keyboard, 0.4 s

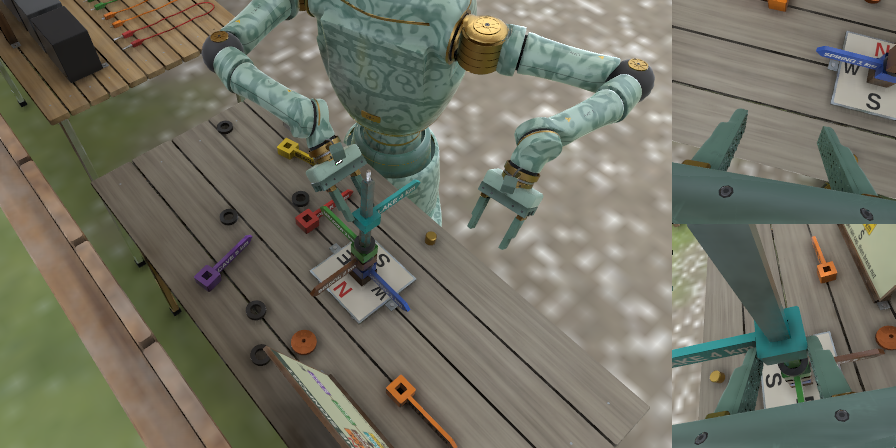R 39 921 701, 47 68 -56, -77 0 -64, 43. L 306 955 663, -33 84 -42, -68 10 73, 68. Base. Camera 1871, -1 81 58, 100 1 0

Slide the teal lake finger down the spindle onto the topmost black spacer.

R> f65 x10
